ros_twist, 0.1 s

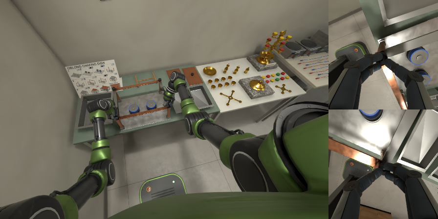R 628 -188 216, 1 0 -100, 51 -86 0, 4, tips 0 -11 145, 12 10 147, -12 10 147. L 628 207 216, -1 0 -100, 90 -43 0, 4, tips 0 11 145, 12 -10 146, -12 -10 147. Base. Camera 103 -18 1026, 51 -13 -85, -25 -97 0

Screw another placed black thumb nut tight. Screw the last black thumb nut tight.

right_twist: {linear: {x: 0.001, y: 0.001, z: -0.007}, angular: {x: -0.01, y: -0.02, z: -1.65}}
right_gripper: {position: 0.004}
right_thumb: {thumb_x: 0.000, thumb_y: 0.000, thumb_z: 0.000}
right_index: {index_x: 0.000, index_y: 0.000, index_z: 0.000}
right_middle: {middle_x: 0.000, middle_y: 0.000, middle_z: 0.000}
left_twist: {linear: {x: -0.008, y: -0.007, z: -0.007}, angular: {x: 0.00, y: 0.01, z: -1.30}}
left_gripper: {position: 0.004}
left_thumb: {thumb_x: 0.000, thumb_y: 0.000, thumb_z: 0.000}
left_index: {index_x: 0.000, index_y: 0.000, index_z: 0.000}
left_middle: {middle_x: 0.000, middle_y: 0.000, middle_z: 0.000}
cmd_vel: {linear: {x: 0.000, y: 0.000}, angular: {z: 0.00}}
